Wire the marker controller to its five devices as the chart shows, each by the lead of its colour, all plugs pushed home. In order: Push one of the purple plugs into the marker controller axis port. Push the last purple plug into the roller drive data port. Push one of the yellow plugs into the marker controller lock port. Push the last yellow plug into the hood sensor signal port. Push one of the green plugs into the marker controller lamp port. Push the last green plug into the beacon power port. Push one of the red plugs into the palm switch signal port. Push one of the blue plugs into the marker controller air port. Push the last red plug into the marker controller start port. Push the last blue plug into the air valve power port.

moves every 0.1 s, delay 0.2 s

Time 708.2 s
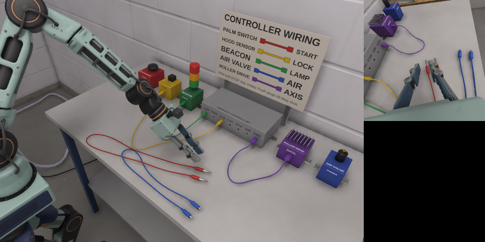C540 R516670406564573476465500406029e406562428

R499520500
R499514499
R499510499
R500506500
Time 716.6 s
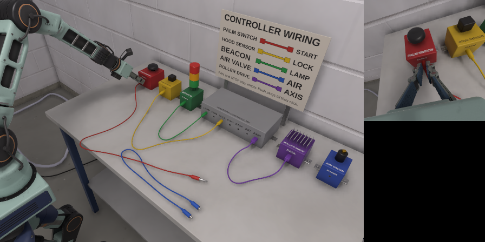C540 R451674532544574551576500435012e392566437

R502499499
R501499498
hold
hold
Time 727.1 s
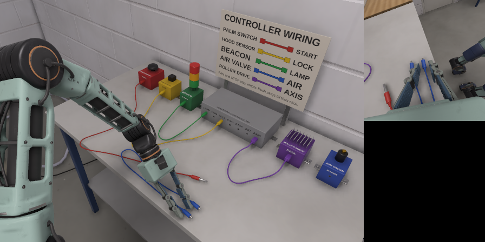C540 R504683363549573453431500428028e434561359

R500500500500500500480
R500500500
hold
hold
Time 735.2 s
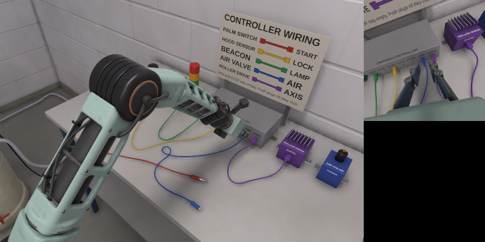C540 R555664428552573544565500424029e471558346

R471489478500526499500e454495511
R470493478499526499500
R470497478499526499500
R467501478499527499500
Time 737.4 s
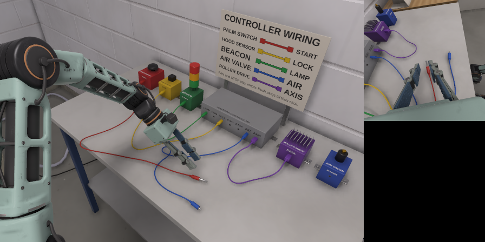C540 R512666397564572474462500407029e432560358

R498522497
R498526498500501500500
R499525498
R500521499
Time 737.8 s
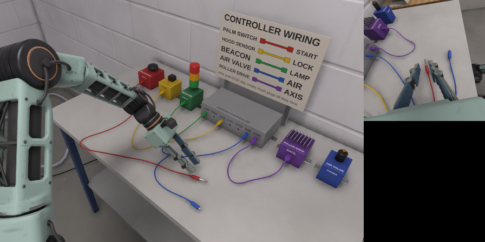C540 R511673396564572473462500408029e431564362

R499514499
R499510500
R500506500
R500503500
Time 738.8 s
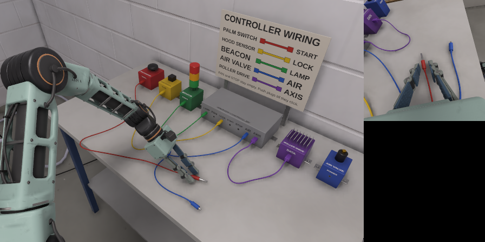C540 R511683396564572473461500408029e431569366

R500500500500500500479
hold
hold
hold
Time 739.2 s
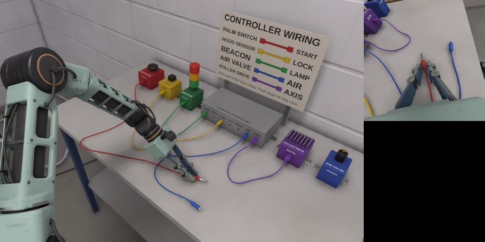C540 R511683396564572473461500408013e431569366

hold
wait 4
R501495500500499500500
R501488501500498500500
R501479504500494500500
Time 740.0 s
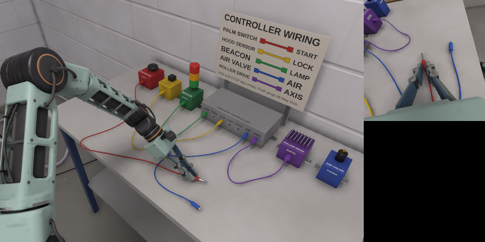C540 R511683396564572473461500408012e431568365

R503472508500489500500
R505469513500482500500e501474475
R506470517499478500500
R508473521500476500500
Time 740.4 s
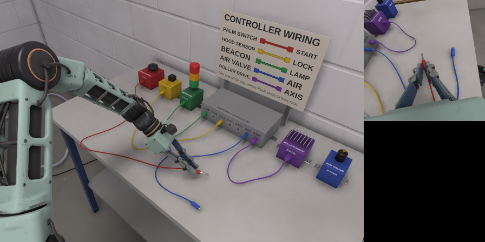C540 R512673398567572482474500404012e431560357

R509478524500476500500
R510482527500476500500
R511485530500475500500
R513489531501476500500
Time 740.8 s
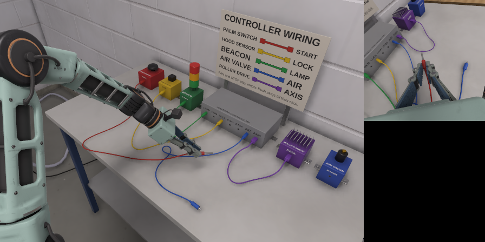C540 R516662408569572507510500401012e433552348

R515492533501476500500
R517495536500475500500
R519497538500475500500
R522500540501477500500
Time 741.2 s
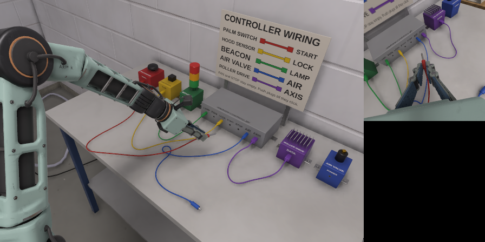C540 R521657422562572531545499411012e440550346

R523502539501480501500
R519502531501485501500
R514500519501491500500
R507500511501495500500
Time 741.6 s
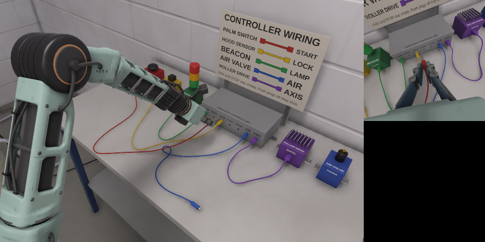C540 R530657439549572548571499429012e460554346

R504501507
hold
hold
R500499500
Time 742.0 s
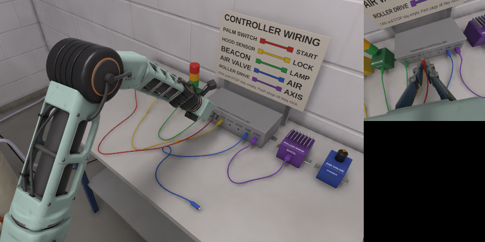C540 R533657443546572552576500434012e465556346

hold
hold
R500500500501499500500
hold
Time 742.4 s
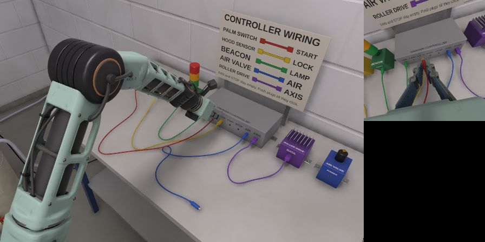C540 R533657443546572552575500434012e466555346

R500500500500500500500
R500500500
hold
R501502499
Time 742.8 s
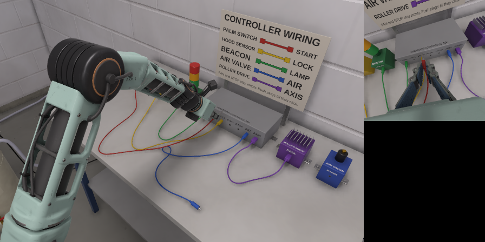C540 R533657443546572553576500435012e465555346

R505512498
R510522496
R512525495
R510522495
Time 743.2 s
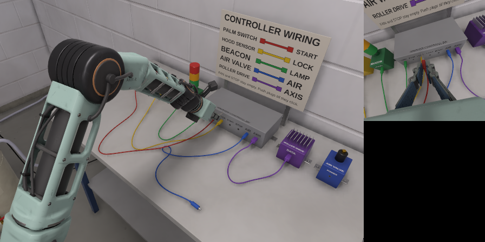C540 R535660443545572553576500435012e465558349

R508518496
R507516497
R506511498
R504507499
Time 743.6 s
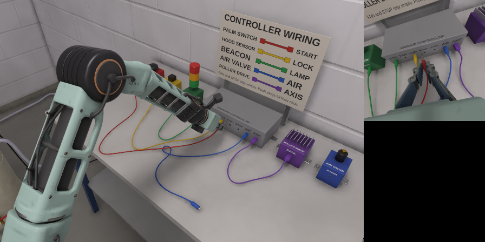C540 R539670441545572553576500435012e464563355

R504504502
R506503504
R506503505
R505502505
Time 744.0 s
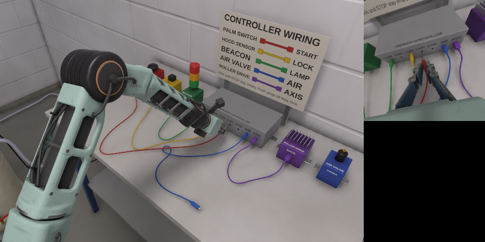C540 R541673441545572553576500435012e465565357

R505501504
R504500504
R503499503
hold
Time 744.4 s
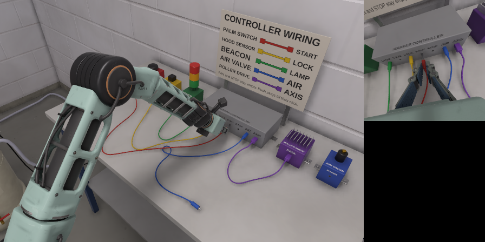C540 R543674443545572553576500435012e469566357

hold
R503500504
R507500508
R508501510
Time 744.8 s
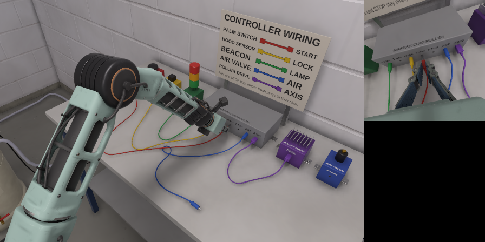C540 R544674444545572553576500435012e470567356

R509499511
R510499512
R512498514
R509499510
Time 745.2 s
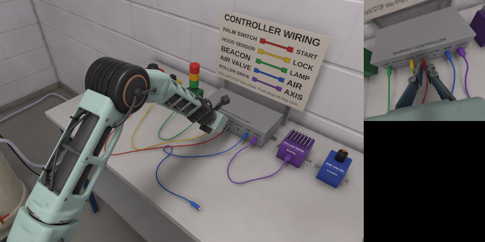C540 R546674447545573552576500434012e477569355

hold
R502498502
R499498498
R498498498
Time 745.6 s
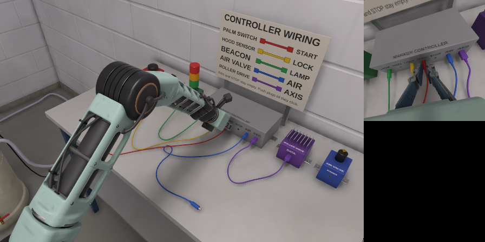C540 R548674449545573552576500435012e478570354

hold
hold
R499499498500500500517
hold
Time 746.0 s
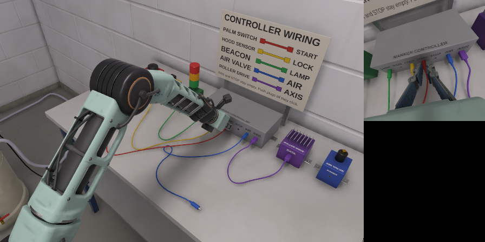C540 R548674449546572553576500435012e476570356

hold
hold
hold
hold
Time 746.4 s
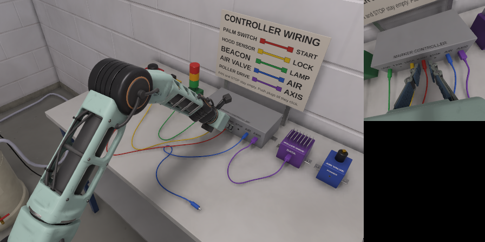C540 R547673448546571553576500435029e475569355

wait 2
R497495497
R494490493500501500500
R489482487500504500500
R485479481500509500500
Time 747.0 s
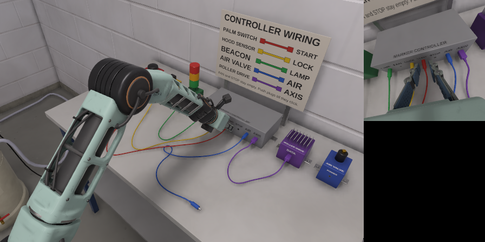C540 R547672447546572553576500435029e474567355

R481478473499517500500
R479480467499524500500e445483502
R480483464500527499500e449488501
R481487463500528499500
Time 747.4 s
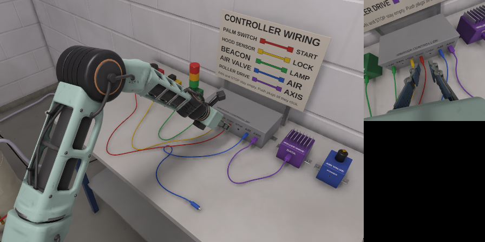C540 R540663437554572544562500422029e455559354

R481491462499529499500
R481495461499529499500
R482498461499529499500
R483500460499529499500
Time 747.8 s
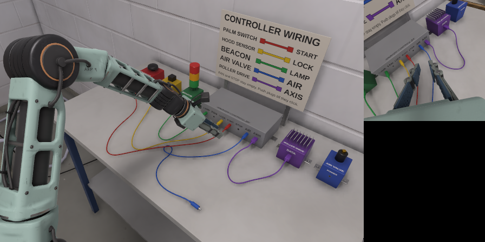C540 R531658421568571518526500403029e440556353

R482502459499529499500
R482504457499529500500
R481507454499529500500
R481509450499528500500
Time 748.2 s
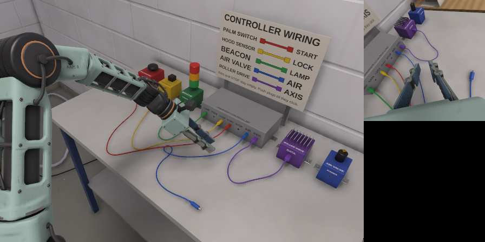C540 R524659403570571489484501401029e434557354

R480511449499526499500
R480513449499524499500
R485511461499517500500
R490508474499510501500
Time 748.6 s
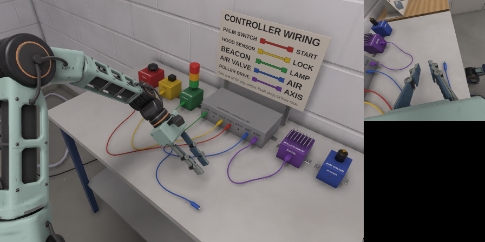C540 R516663382561570463447501415029e432558355

R494505485499505501500
R497503493500503500500
R498502497
hold
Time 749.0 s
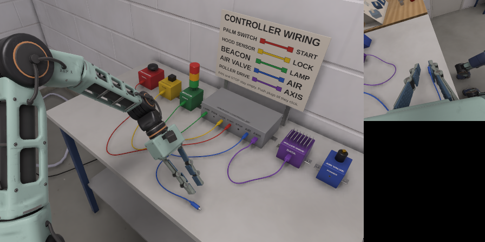C540 R512666372555570455436500423029e431557355

R500500500
hold
hold
R499507499
R499515498
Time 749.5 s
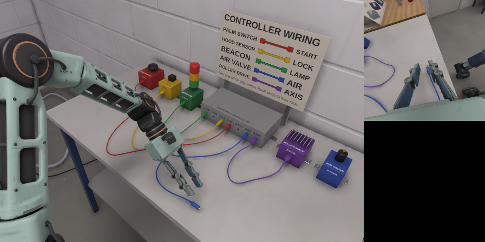C540 R512666371555570454436500424029e431557355

R498522498
R498527498500501500500
R498525498
R499520499
